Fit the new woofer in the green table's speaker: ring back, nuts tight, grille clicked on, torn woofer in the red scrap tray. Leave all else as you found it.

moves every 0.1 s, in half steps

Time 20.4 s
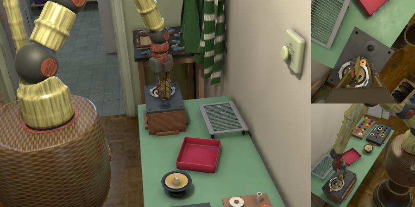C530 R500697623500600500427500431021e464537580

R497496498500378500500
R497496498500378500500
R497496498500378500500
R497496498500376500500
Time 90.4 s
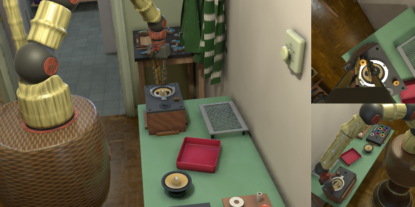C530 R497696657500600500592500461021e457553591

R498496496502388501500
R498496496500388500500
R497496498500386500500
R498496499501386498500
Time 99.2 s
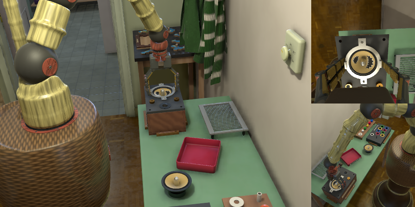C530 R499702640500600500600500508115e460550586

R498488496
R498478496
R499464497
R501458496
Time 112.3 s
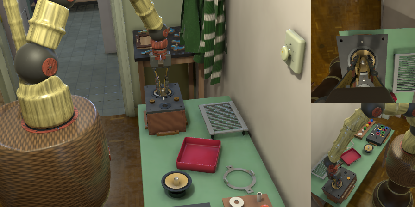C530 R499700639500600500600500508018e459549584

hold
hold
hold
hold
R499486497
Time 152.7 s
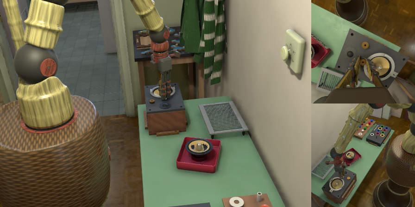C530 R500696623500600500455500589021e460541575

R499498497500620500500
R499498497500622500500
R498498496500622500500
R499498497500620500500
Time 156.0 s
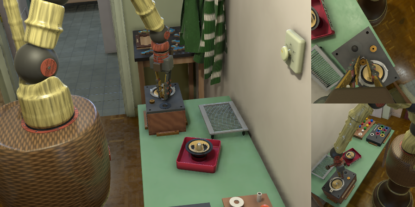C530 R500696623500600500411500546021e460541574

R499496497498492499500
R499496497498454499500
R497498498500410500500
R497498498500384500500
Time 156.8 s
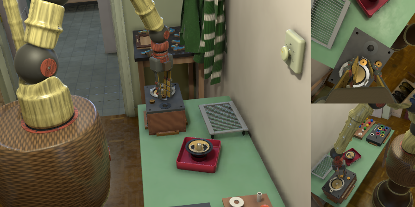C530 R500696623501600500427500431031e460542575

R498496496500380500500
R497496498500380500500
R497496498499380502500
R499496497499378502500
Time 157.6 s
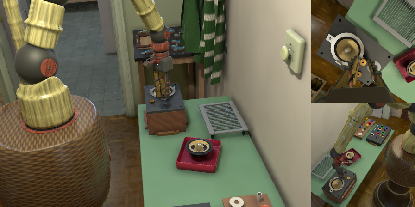C530 R500696623500600500575500434031e460541575

R498498499500380500500
R499496497500380500500
R498496499500378500500
R498496496500378500500
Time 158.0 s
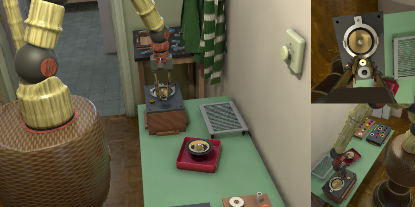C530 R500696623500600500599500511031e460541575

R498496496500380500500
R498496496500380500500
R498496499500380500500
R498498499500378500500
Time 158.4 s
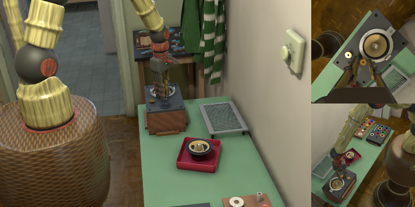C530 R500696623500600500559500581031e460541575

R498496499500380500500
R499496497500380500500
R499496497500380500469
R498496496500378500500
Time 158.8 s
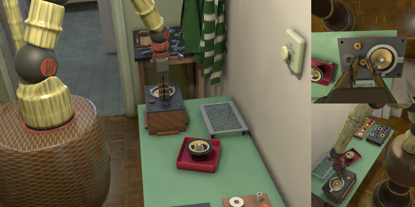C530 R500696623500600500480500598031e460541575

R497496498500386500500
R497496498500426500500
R498496499500468500500
R499496497
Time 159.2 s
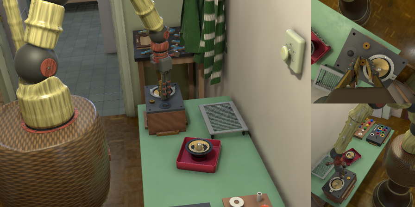C530 R500696623500600499440501580022e460541575

hold
hold
hold
R499496497
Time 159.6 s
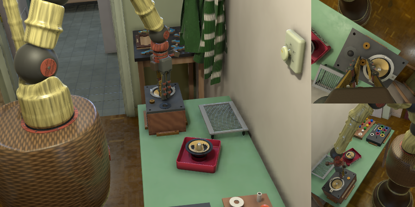C530 R500696623500600500440500580021e460541575

hold
hold
R499496497500548500500
R499496497500594500500
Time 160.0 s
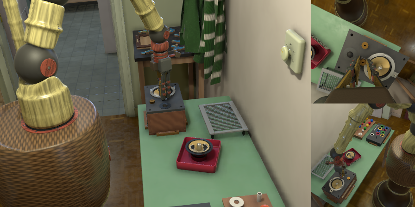C530 R500696623500600500457500590021e460541575

R499496497500620500500
R499496497501620498500
R499496497501620498500
R499496497500622500500
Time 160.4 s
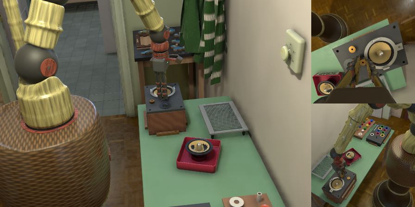C530 R500696623500600500537500593021e460542575

R499496497500622500500
R498496496501622498500
R498496496501620498500
R498496496500620500500
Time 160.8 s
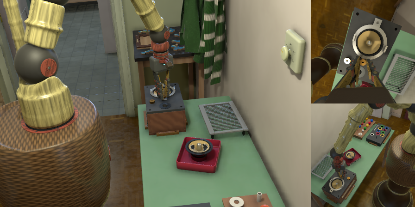C530 R500696623500600500594500535021e460542575

R498496496500620500500
R498496496500622500500
R498496496500622500500
R497496498498620499500
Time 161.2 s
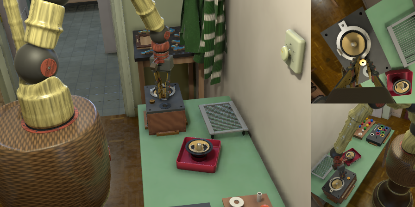C530 R500696623500600500589500454021e460542575

R497496498498620499500
R497496498500620500500
R497496498501622498500
R498496499499622497500
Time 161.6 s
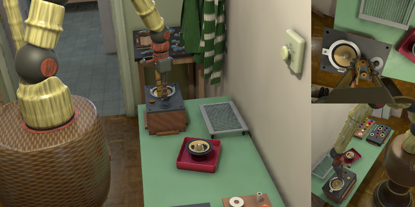C530 R500696623500600500526500404021e460542575

R498496499498622499500
R498496499500620500500
R498496499500620500500
R498496499500620500500
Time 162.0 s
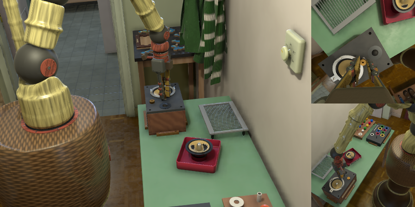C530 R500696623500600500447500415021e460542575

R498496499500622500500
R498496499500622500500
R498496499500622500500
R498496499500620500511
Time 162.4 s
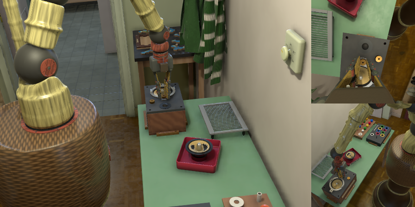C530 R500696623500600500401500483021e460542575

R499496497500620500500
R499496497500614500500
R499496497500576500500
hold
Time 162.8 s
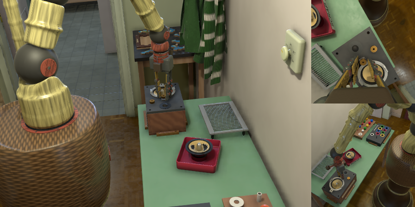C530 R500696623500600500411500545032e460542575

hold
R498496499500500500500
hold
hold
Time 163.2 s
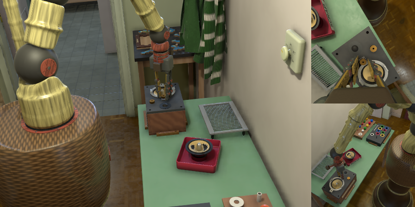C530 R500696623500600500411500546032e460542575

hold
R498496496500454500500
R498496496500406500500
R498496496500380500500
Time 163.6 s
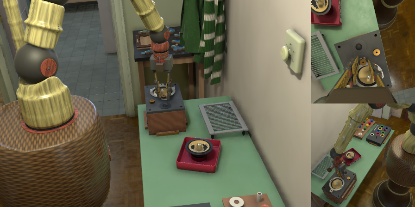C530 R500696623500600500400500507032e460542575

R497498498500380500500
R497498498500380500500
R499496497500378500500
R499496497500378500500
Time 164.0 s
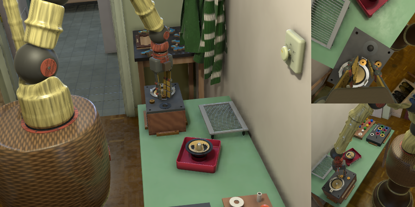C530 R500696623500600500428500431032e460542575

R499496497500380500500
R498496496500380500500
R498496496500380500500
R498496499500378500500
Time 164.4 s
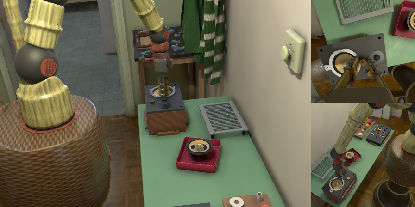C530 R500696622501600500502500400032e460541575

R498496499499378502500
R498496499499378502500
R499496497500380500500
R499496497500380500500
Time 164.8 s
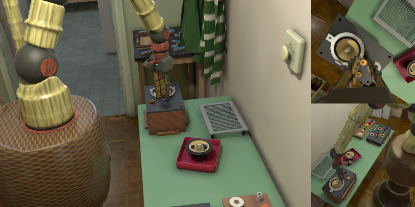C530 R500696623500600500575500434032e460542575

R498496496500380500500
R497496498500378500500
R497498498502378501500
R499496497500380500500
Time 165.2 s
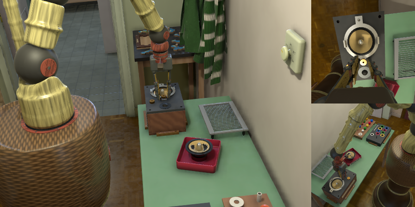C530 R500696623500600500599500512032e460542575

R499496497500380500500
R498496499500380500500
R498496499500378500500
R499496497500378500500
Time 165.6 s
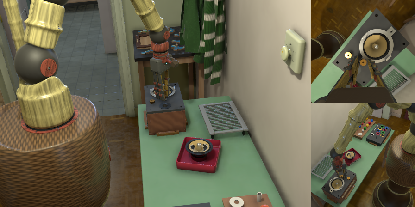C530 R500696623500600500558500581032e460542575

R499496497500380500500
R498496496500380500500
R497496498500380500468
R497496498500378500500
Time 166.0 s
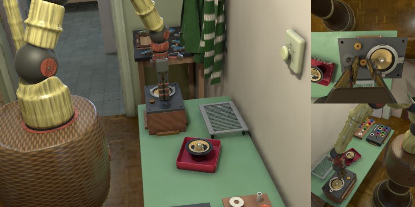C530 R500696623500600500479501598032e460542575

R498498499500386500500
R499498497502426501500
R499496497502468501500
hold
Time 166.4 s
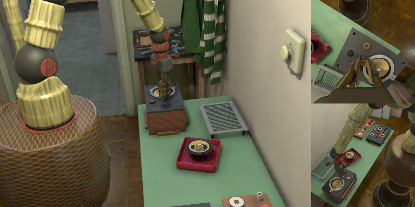C530 R500696623500600500439500579021e460542575

hold
hold
hold
R499496497500548500500
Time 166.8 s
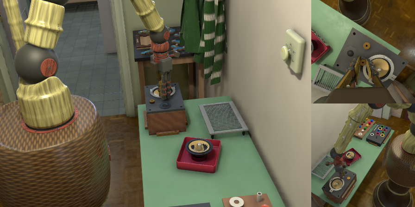C530 R500696623500600500440500580021e460542575

R499496497500594500500
R498496496498620499500
R498496496498620499500
R498496496500620500500
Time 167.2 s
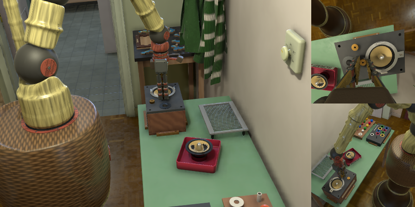C530 R500696623500600500517500599021e460542575

R498496496500620500500
R498496496500622500500
R498496496500622500500
R498496496500622500500
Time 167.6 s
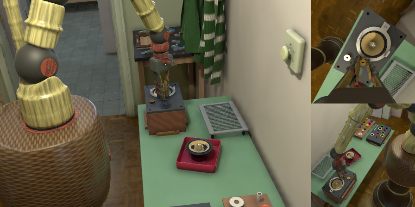C530 R500696623500600500584500554021e460542575

R498496496500620500500
R498496496500620500500
R498496496500622500500
R497496498500622500500
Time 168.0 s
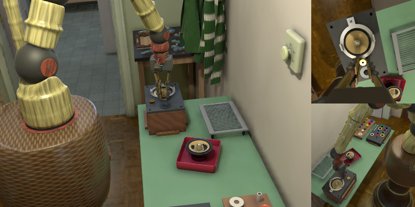C530 R500696623500600500596500474021e460542575

R497496498500622500500
R497496498500622500500
R497496498500622500500
R497496498500620500500
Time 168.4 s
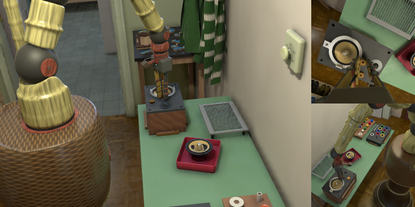C530 R500696623500600500545500411021e460542575

R497496498500620500500
R498496499500622500500
R498496499500622500500
R498496499500622500500
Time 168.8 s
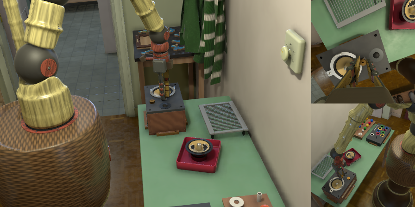C530 R500696623500600500464500407021e460542575

R498496499500620500500
R498496499500620500500
R498496499500622500500
R499496497500622500500
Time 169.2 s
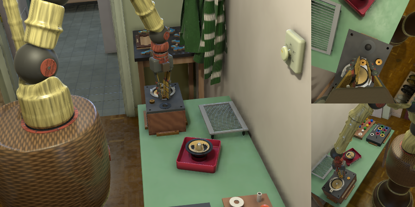C530 R500696623500600500407500464021e460542575

R499496497500622500511
R499496497500622500500
R499496497500614500500
R499496497500574500500
